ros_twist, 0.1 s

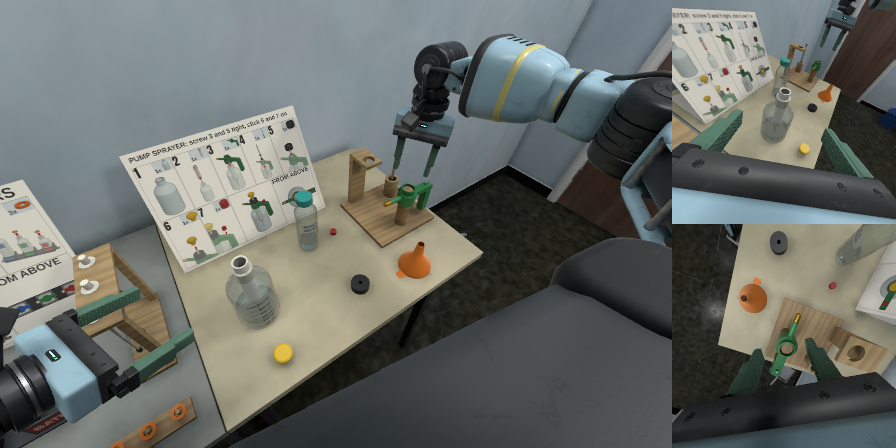R 568 -410 989, -3 8 -100, 73 68 3, 58. L 411 123 1000, 50 -76 -41, -83 -56 1, 110. Base. Head -24 47. Camera 146 -32 1385, 62 -28 -74, -41 -91 0

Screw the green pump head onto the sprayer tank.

right_twist: {linear: {x: 0.093, y: -0.120, z: -0.110}, angular: {x: -0.10, y: -0.17, z: 0.59}}
right_gripper: {position: 0.058}
left_twist: {linear: {x: 0.000, y: 0.000, z: 0.000}, angular: {x: 0.00, y: 0.00, z: 0.00}}
left_gripper: {position: 0.110}
cmd_vel: {linear: {x: 0.000, y: 0.000}, angular: {z: 0.00}}
head: {pan: 0.00, tilt: 0.00}
